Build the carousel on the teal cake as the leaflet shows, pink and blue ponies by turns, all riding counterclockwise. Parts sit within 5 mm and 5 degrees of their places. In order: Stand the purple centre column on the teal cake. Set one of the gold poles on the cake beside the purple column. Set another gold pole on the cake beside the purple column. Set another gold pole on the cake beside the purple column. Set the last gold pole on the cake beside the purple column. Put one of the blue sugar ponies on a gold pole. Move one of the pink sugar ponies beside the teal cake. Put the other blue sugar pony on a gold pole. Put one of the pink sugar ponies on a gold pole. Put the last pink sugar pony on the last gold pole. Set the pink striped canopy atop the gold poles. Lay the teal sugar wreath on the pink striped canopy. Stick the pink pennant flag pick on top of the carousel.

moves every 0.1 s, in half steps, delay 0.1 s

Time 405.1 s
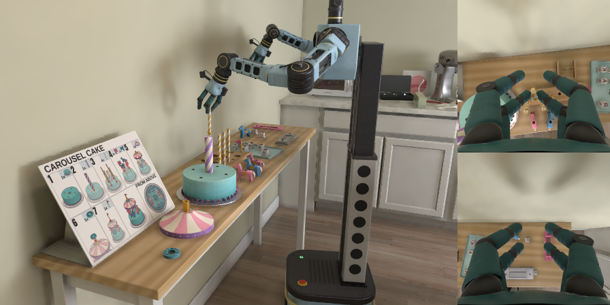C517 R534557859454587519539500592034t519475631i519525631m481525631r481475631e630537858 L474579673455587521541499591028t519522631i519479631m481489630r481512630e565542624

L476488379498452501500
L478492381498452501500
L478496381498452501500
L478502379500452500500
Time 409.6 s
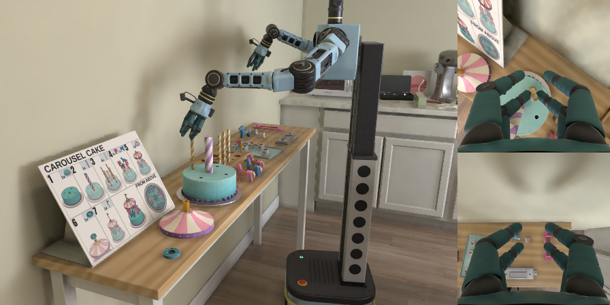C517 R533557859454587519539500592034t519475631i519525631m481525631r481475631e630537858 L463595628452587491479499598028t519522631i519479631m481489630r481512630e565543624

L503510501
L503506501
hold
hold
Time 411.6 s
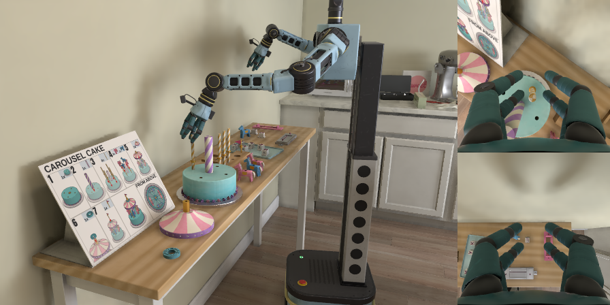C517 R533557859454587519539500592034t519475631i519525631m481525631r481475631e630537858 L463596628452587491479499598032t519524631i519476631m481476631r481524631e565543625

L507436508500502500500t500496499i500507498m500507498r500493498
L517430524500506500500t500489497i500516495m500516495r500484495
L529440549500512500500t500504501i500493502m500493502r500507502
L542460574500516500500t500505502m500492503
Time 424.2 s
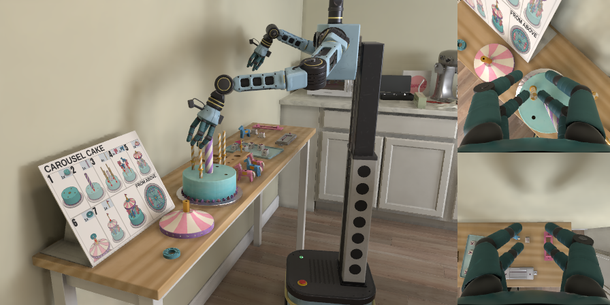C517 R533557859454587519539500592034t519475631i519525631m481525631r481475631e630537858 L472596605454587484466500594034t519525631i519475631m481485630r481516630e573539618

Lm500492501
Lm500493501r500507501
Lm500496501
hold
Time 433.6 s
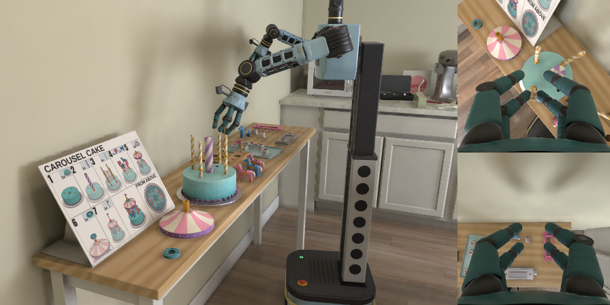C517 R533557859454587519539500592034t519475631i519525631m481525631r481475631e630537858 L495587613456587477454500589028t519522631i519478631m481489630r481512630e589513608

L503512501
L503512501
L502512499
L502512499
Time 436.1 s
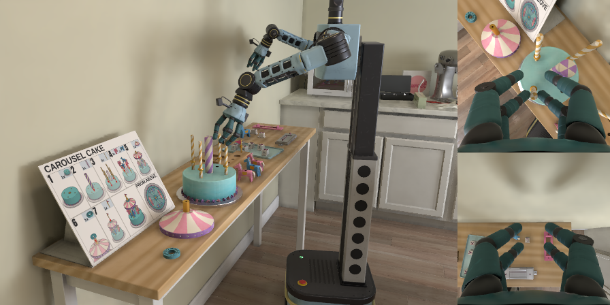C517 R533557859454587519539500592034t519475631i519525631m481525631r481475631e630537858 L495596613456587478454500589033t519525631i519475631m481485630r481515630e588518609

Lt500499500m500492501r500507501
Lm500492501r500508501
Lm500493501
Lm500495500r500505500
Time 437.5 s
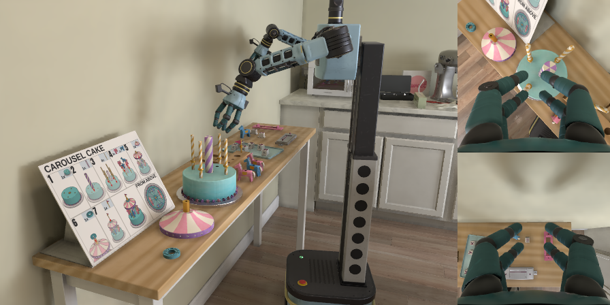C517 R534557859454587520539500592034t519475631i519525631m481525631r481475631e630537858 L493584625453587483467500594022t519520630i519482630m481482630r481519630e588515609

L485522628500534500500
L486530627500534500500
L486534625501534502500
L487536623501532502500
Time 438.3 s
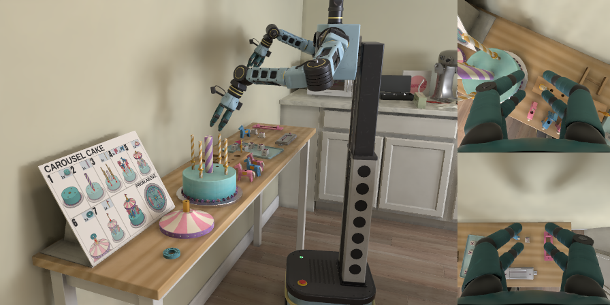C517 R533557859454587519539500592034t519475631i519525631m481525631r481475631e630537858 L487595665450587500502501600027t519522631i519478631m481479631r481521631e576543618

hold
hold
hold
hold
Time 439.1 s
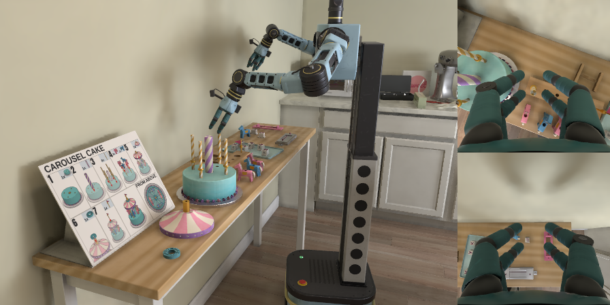C517 R533557859454587519539500592034t519475631i519525631m481525631r481475631e630537858 L487600668451587503505500600027t519522631i519478631m481479631r481521631e575546620

L504528499
hold
hold
hold
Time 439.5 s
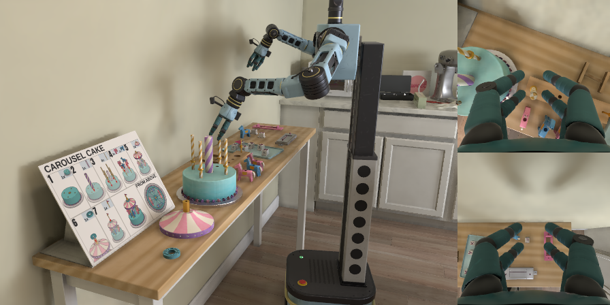C517 R533557859454587519539500592034t519475631i519525631m481525631r481475631e630537858 L487605667450587503505500600027t519522631i519478631m481479631r481521631e576547621

hold
Lm500511499r500489499
Lm500514497r500486497
Lm500514496r500486496
Lm500514495r500486495
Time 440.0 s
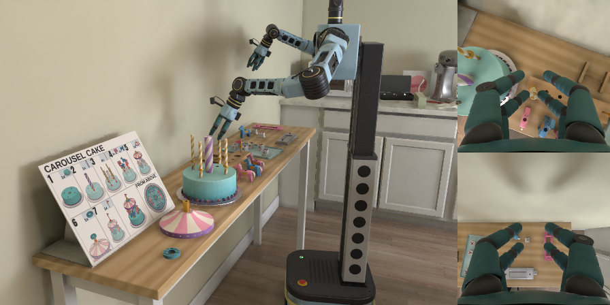C517 R533557859454587519539500592034t519475631i519525631m481525631r481475631e630537858 L487605667450587503505500600027t519522631i519478631m481488630r481512630e576547621

Lm500515494r500485494
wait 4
L502468499
L501436496501498502500
L500406483501492502500
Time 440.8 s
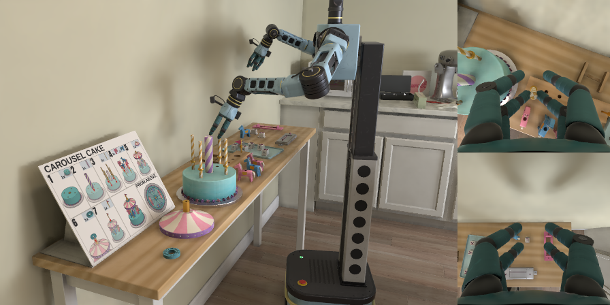C517 R533557859454587519539500592034t519475631i519525631m481525631r481475631e630537858 L487599667450586502504500600027t519522631i519478631m481489630r481511630e575546620

L501396466500486500500
L500402439500480500500
L499416411500476500500
L498444389500474500500
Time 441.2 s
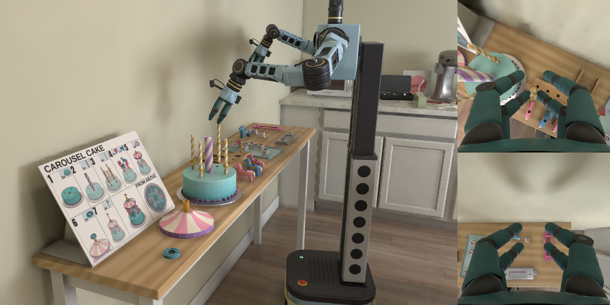C517 R533557859454587519539500592034t519475631i519525631m481525631r481475631e630537858 L487583656450586496492500600027t519522631i519478631m481489630r481511630e577537615

L495470381500474500500
L495494392498478501500
L496504415498484501500
L499506448498490501500
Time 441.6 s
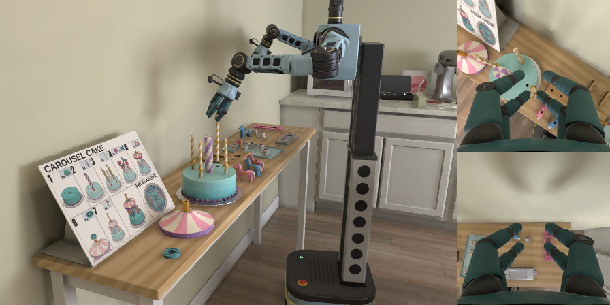C517 R534557859454587519539500592034t519475631i519525631m481525631r481475631e630537858 L486581638450586490480500598027t519522631i519478631m481489630r481511630e582528611

hold
L502500493
hold
hold
hold
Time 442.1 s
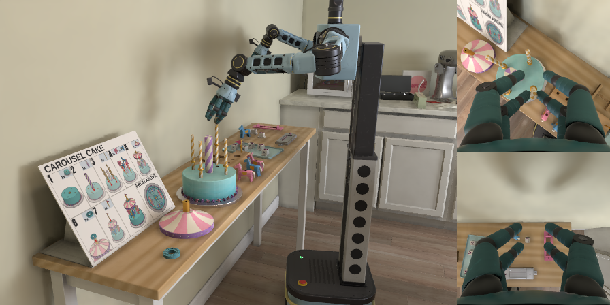C517 R533557859454587519539500592034t519475631i519525631m481525631r481475631e630537858 L486582636451586489479500598027t519522631i519478631m481489630r481511630e583527611

L503504501
L504508501
L504512501
L504512501
L503514501
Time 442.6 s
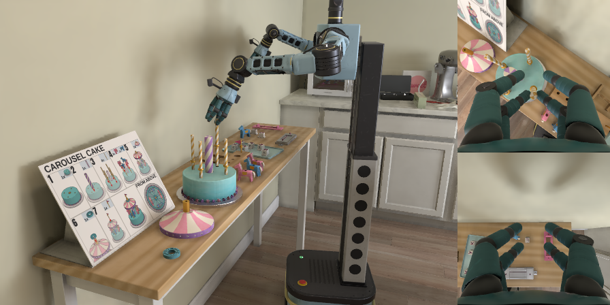C517 R533557859454587519539500592034t519475631i519525631m481525631r481475631e630537858 L486583637451586489479500598027t519522631i519478631m481489630r481511630e583528611

L502514499
L502514499
L502512499
L502512499
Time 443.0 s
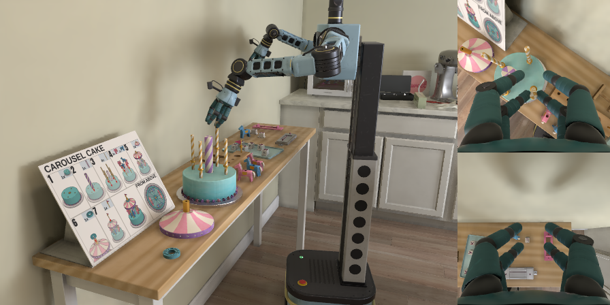C517 R533557859454587519539500592034t519475631i519525631m481525631r481475631e630537858 L486586637451586489479500598027t519522631i519478631m481489630r481511630e582529611

L502512499
L504512501
L504512501
L502512499
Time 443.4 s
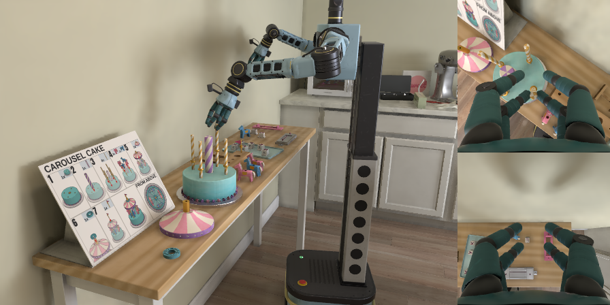C517 R533557859454587519539500592034t519475631i519525631m481525631r481475631e630537858 L486588637451586489479500598027t519522631i519478631m481489630r481511630e582530611

L502514499
L502514499
L504512499
L502512499
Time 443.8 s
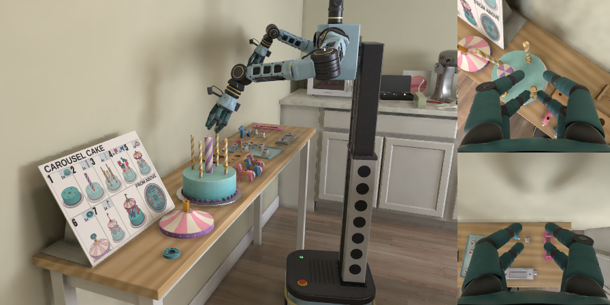C517 R533557859454587519539500592034t519475631i519525631m481525631r481475631e630537858 L486591637451586489479500598027t519522631i519478631m481489630r481511630e582531612

L502512499
L503512501
L503512501
L503512501
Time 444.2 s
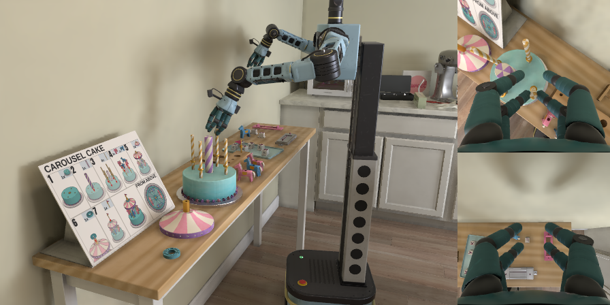C517 R533557859454587519539500592034t519475631i519525631m481525631r481475631e630537858 L486594637451586489479500598027t519522631i519478631m481489630r481511630e582532612

L504514499
L504514499
L504512499
L502508499
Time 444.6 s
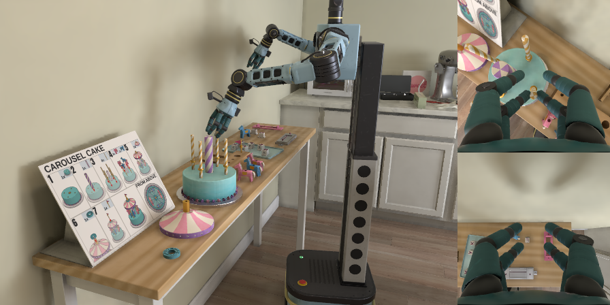C517 R533557859454587519539500592034t519475631i519525631m481525631r481475631e630537858 L486596637451586489479500598027t519522631i519478631m481489630r481511630e582533612

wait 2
Lm500511496r500489496
Lm500504499r500496499
Lt500501500i500499500m500499500r500501500
Lt500504500i500496500m500497500r500503500
Lt500503500i500497500m500496500r500504500
Lt500501500i500499500
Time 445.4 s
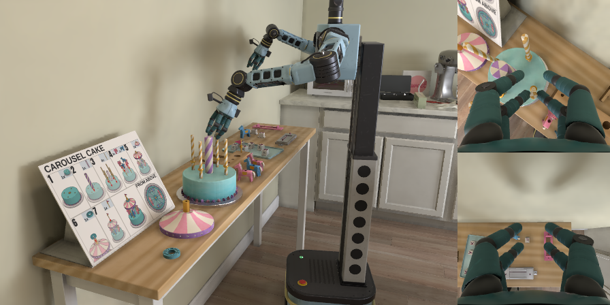C517 R533557859454587519539500592034t519475631i519525631m481525631r481475631e630537858 L486596637451586489479500598031t519524631i519476631m481486630r481514630e582533612

Lm500492500r500508500
Lm500492500
Lm500493501r500507501
hold
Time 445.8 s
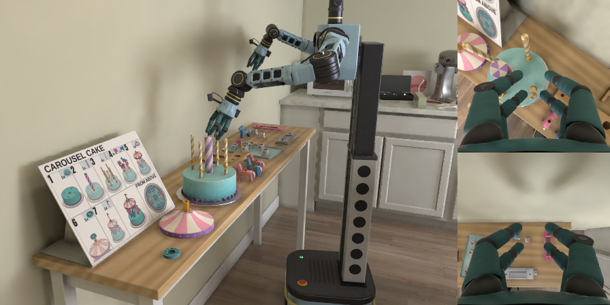C517 R533557859454587519539500592034t519475631i519525631m481525631r481475631e630537858 L486596637451586489479500598032t519524631i519476631m481479630r481521630e582533612

hold
L502468499500502500500
L505440502500504500500m500499500r500501500
L518432515500512500500
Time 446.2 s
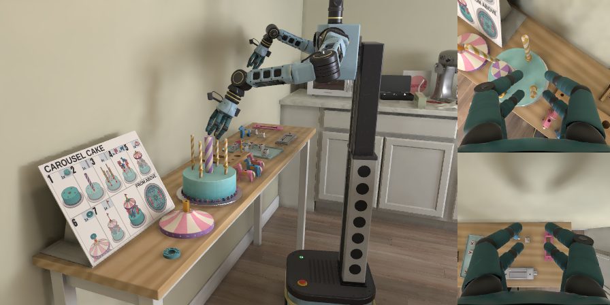C517 R533557859454587519539500592034t519475631i519525631m481525631r481475631e630537858 L486592637450586490480500598032t519524631i519476631m481477631r481523631e582531612

L536448532501520502500
L559486554501528502500
L577522571501534504500
L586556578501540504500
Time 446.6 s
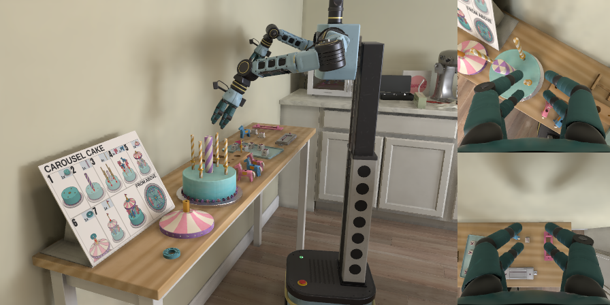C517 R534557859454587519539500592034t519475631i519525631m481525631r481475631e630537858 L496589646447585498497500600032t519524631i519476631m481476631r481524631e586521609

L585574576501542504500
L584588573501544504500
L581594570503544503500
L578598568503544503500
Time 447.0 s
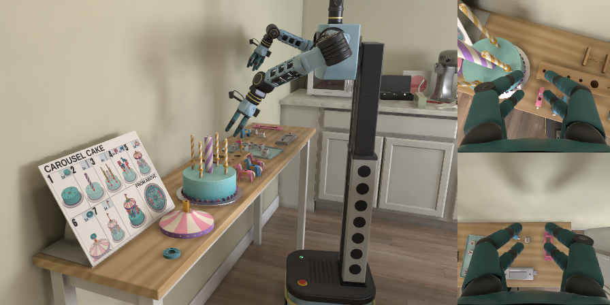C517 R533557859454587519539500592034t519475631i519525631m481525631r481475631e630537858 L509604660447584512522501597032t519524631i519476631m481476631r481524631e588519609

L576598567503542503500
L572598568503542503500
L568594568503540503500
L558578558503536503500
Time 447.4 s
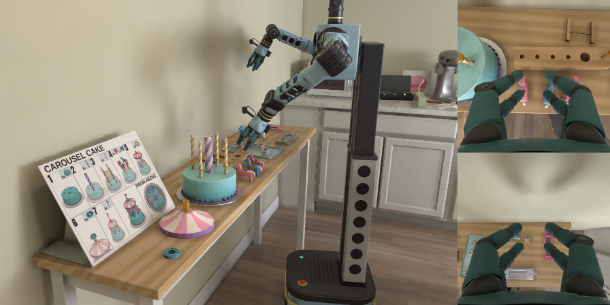C517 R534557859454587519539500592034t519475631i519525631m481525631r481475631e630537858 L521621672449582526545500589032t519524631i519476631m481476631r481524631e589529610

L545560546503528503500
L528534526
L515516512
L505504502500502500500
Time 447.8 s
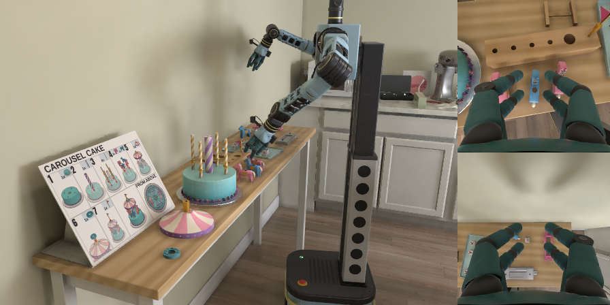C517 R534557859454587519539500592034t519475631i519525631m481525631r481475631e630537858 L525627677451581531554500584032t519524631i519476631m481476631r481524631e590536611

L502500499
hold
L502502499
L501524497500504500500
L501550497500510500500
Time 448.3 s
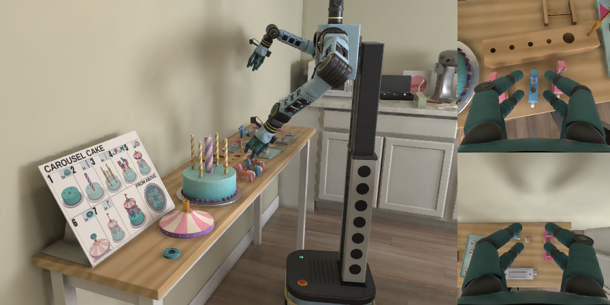C517 R534557859454587519539500592034t519475631i519525631m481525631r481475631e630537858 L525628677452582532555500584032t519524631i519476631m481476631r481524631e590537611

L501572497
L501578497e510562524
L502570499e517560524
L504554499e518550521
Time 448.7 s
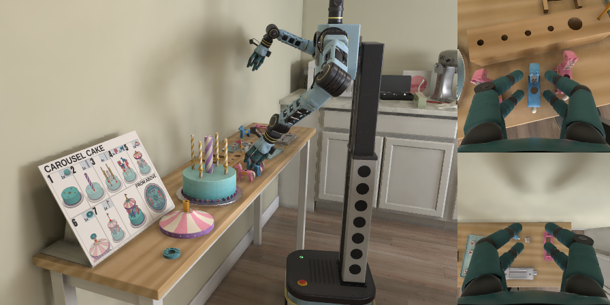C517 R533557859454587519539500592034t519475631i519525631m481525631r481475631e630537858 L525641677453581534558500582032t519524631i519476631m481476631r481524631e591547615

L504532499e513530513
Le506514506
hold
L502500499
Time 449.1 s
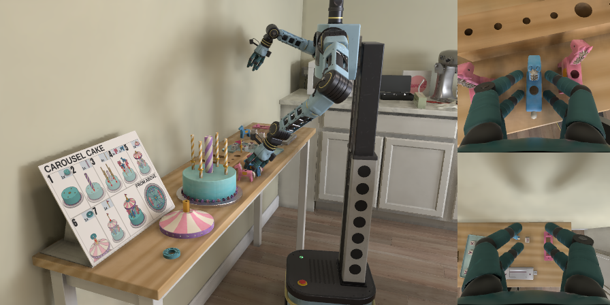C517 R533557859454587519539500592034t519475631i519525631m481525631r481475631e630537858 L525645677453582534558500582032t519524631i519476631m481476631r481524631e592550617

hold
Lt500495500i500505500m500505500r500495500
hold
Lt500495500i500505500m500505500r500495500
Lt500495500i500505500m500505500r500495500
Lt500495500i500505500m500505500r500495500
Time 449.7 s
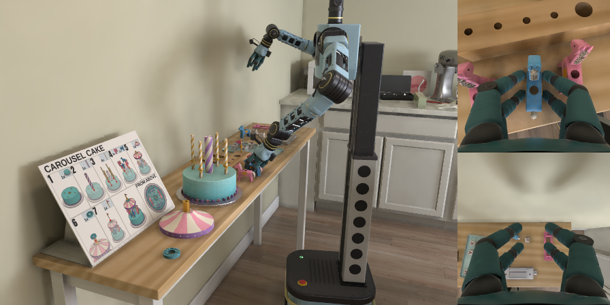C517 R534557859454587519539500592034t519475631i519525631m481525631r481475631e630537858 L525645677453582533558500582021t519518631i519481631m481481631r481519631e592551617

Lt500498499i500503499m500503499r500497499
hold
hold
hold
hold
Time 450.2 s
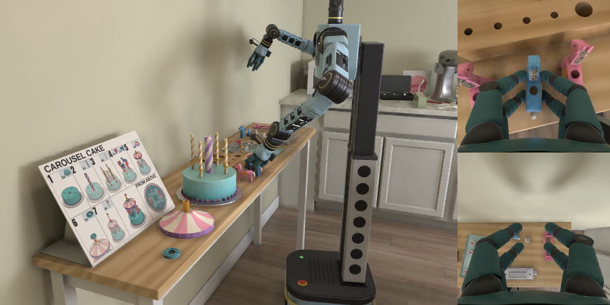C517 R533557859454587519539500592034t519475631i519525631m481525631r481475631e630537858 L525645677453582533558500582019t519517631i519482631m481484630r481516630e592551617

L502470499e508486491
L499440498500496500500e515472482
L489420491500482500500e521470480
L475416488500468500500e516478486
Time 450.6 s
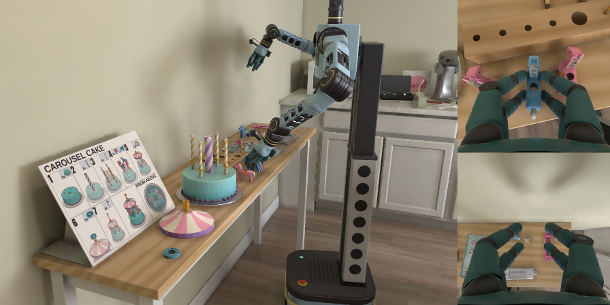C517 R533557859454587519539500592034t519475631i519525631m481525631r481475631e630537858 L524637676452582532555500584017t519517630i519483630m481484630r481516630e594547614

L461422478500458500500
L451426474500452500500
L447430469500452500500
L447432469499452503500
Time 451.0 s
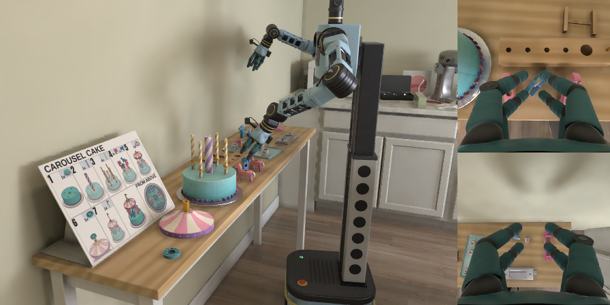C517 R533557859454587519539500592034t519475631i519525631m481525631r481475631e630537858 L517624672446582518531499595016t519516630i519484630m481484630r481516630e595545613

L462452477499466503500
Lt500500501i500499501m500499501r500501501
Li500501500m500501500r500499500
hold
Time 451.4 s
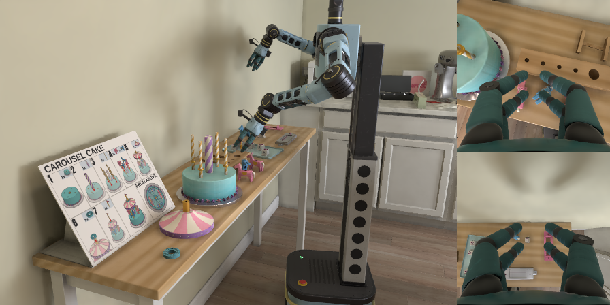C517 R534557859454587519539500592034t519475631i519525631m481525631r481475631e630537858 L512618669443582510517500599016t519517631i519484630m481484630r481516630e595546614

L502500499500500500500t500498500i500502500m500502500r500498500
L503500501496504495500t500499500i500500501m500500501r500500501
L503502501492510490500t500505500i500495501m500495501r500505501
L503504503486516484500t500510500i500490500m500490500r500510500
L506506504482522479500t500510500i500490500m500490500r500510500
